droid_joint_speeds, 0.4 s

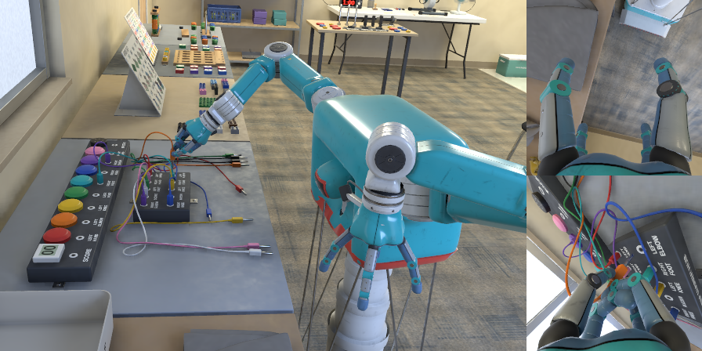R joints 74 98 -80 133 42 -56 -19, 484 -400 899, 72 -11 -69, 0 99 -16, 7, tips 0 -7 126, -12 0 96, 0 14 123, 18 0 75. L joints 94 129 -68 131 -59 100 -94, 234 458 1025, 0 0 -100, -50 -87 0, 126, tips 0 73 123, 73 0 123, 0 -73 123, -73 0 123. Torso joints 341. Base. Camera 577 1105 1506, -22 -89 -41, -98 21 6

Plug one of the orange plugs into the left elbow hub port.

[-0.04, 0.02, -0.01, 0.02, -0.06, 0.03, 0.03, 1.00, 0.000, 0.000, 0.000, 0.000, 0.000, 0.000, 0.000, 0.000, 0.000, 0.000, 0.000, 0.000, 0.00, 0.00, 0.00, 0.00, 0.00, 0.00, 0.00, 0.00, 0.000, 0.000, 0.000, 0.000, 0.000, 0.000, 0.000, 0.000, 0.000, 0.000, 0.000, 0.000, 0.000, 0.000, 0.000, 0.000]
